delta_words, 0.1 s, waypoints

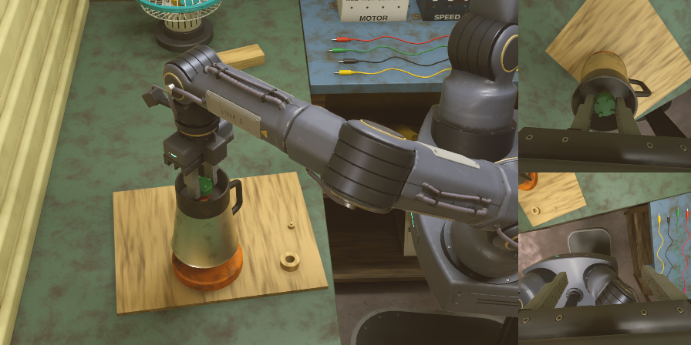R 229 654 1176, 0 100 0, 10 0 99, 110. L -91 889 876, 0 100 0, 64 -1 77, 30. Base. Camera 1108, 0 70 71, 100 0 0

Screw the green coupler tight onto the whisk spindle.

R right 0 tipaway 0 L right 0 cw 28 close 2 B500500500
